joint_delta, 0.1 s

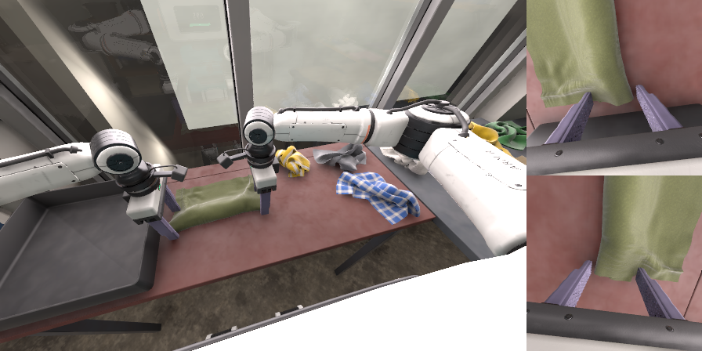R joints 81 27 -90 98 82 -87 -19, 445 -88 818, -1 0 -100, 100 0 -1, 78. L joints 85 42 -95 108 84 -83 -24, 431 169 819, 0 0 -100, -100 0 0, 76. Torso joints 312. Base. Head -14 49. Camera 146 -19 1278, 64 -16 -75, -25 -97 0

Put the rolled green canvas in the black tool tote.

R495500497498495504499500 L494499498498494505500500 B500500500
